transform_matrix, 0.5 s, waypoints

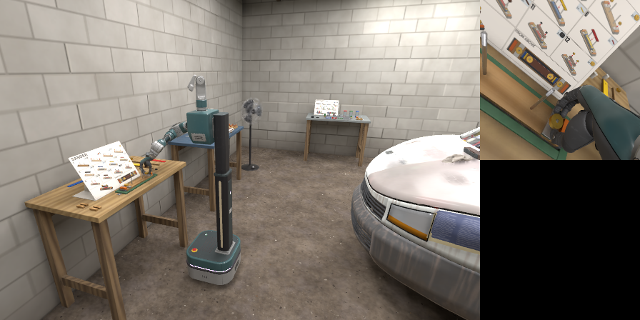R 454 160 46, -1 0 -100, 100 6 -1, 29, tips 13 25 124, 24 69 125, 6 68 124, -10 41 59, -22 41 53. Base. Camera -758 1650 768, 29 -90 -33, -95 -31 0
matrix: -0.064 0.998 -0.011 0.454 0.998 0.064 0.003 0.160 0.004 -0.011 -1.000 0.046; gripper: 0.029; thumb: 0.013 0.025 0.124; index: 0.024 0.069 0.125; middle: 0.006 0.068 0.124; ring: -0.010 0.041 0.059; little: -0.022 0.041 0.053
base: 0.000 0.000 0.000

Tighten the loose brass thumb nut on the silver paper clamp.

matrix: -0.854 0.521 -0.014 0.456 0.520 0.854 0.009 0.159 0.016 0.001 -1.000 0.046; thumb: 0.015 0.025 0.125; middle: 0.006 0.069 0.125; ring: -0.010 0.040 0.065; little: -0.021 0.039 0.059
